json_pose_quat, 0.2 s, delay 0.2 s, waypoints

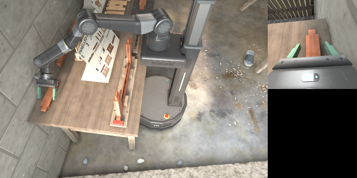R 728 420 819, 2 71 -71, 100 -3 0, 86. Base. Camera 98 979 1849, 8 -55 -83, -99 -11 -2
{"arm": {"position": [0.728, 0.420, 0.819], "rotation": [0.265, -0.662, -0.644, -0.276], "gripper": 0.086}, "base": [0.000, 0.000, 0.000]}

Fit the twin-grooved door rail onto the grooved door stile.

{"arm": {"position": [0.728, 0.420, 0.799], "rotation": [0.262, -0.666, -0.642, -0.276]}}
